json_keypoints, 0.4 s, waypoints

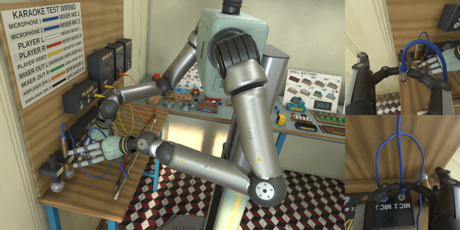R 554 6 124, 36 0 -93, 12 99 4, 7, tips 0 -14 130, 23 78 145, 0 10 132, -23 79 145. L 508 198 282, 88 -29 -37, -35 -93 -13, 13, tips 0 18 128, 23 -83 144, 0 -12 131, -23 -78 145. Base. Camera 279 898 821, -6 -88 -48, -100 2 9
{"right": {"points": [511.8, 6.6, 235.8, 552.9, -7.1, 123.1, 556.0, 19.3, 124.1], "thumb": [0.0, -14.3, 130.1], "index": [23.0, 77.7, 145.1], "middle": [0.0, 9.9, 131.8], "ring": [-23.0, 78.5, 144.8]}, "left": {"points": [401.5, 232.5, 325.7, 501.8, 182.9, 279.5, 513.3, 213.1, 283.5], "thumb": [0.0, 18.3, 127.9], "index": [23.0, -83.0, 143.7], "middle": [0.0, -12.0, 131.4], "ring": [-23.0, -78.0, 145.0]}, "base": [0.0, 0.0, 0.000]}

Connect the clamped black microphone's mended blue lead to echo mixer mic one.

{"right": {"points": [528.8, 2.7, 233.7, 570.1, -7.7, 121.0, 572.4, 12.2, 121.8], "thumb": [0.0, -4.3, 124.1], "index": [23.0, 76.7, 145.1], "middle": [0.0, -6.0, 121.8], "ring": [-23.0, 78.6, 144.8]}, "left": {"points": [401.2, 232.5, 325.9, 503.8, 188.7, 280.5, 510.9, 207.3, 283.0], "thumb": [0.0, 9.3, 124.1], "index": [23.0, -87.6, 140.6], "middle": [0.0, 3.9, 121.4], "ring": [-23.0, -77.9, 145.1]}, "base": [0.0, 0.1, 0.000]}
